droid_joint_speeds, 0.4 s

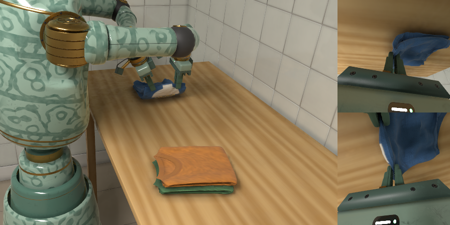R joints 96 -4 -102 65 -110 82 -134, 523 89 70, 3 15 -99, 1 99 15, 7. L joints 88 29 -102 129 81 -112 132, 417 93 70, 45 4 -89, 11 99 10, 6. Torso joints 287. Base. Camera -13 -1089 632, 35 81 -47, 93 -36 7

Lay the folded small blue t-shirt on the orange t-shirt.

[0.25, -0.09, 0.04, -0.03, 0.10, 0.24, -0.03, 0.94, 0.27, 0.19, 0.18, 0.22, 0.33, 0.01, -0.06, 0.94, 0.000, 0.000, 0.000, 0.000]
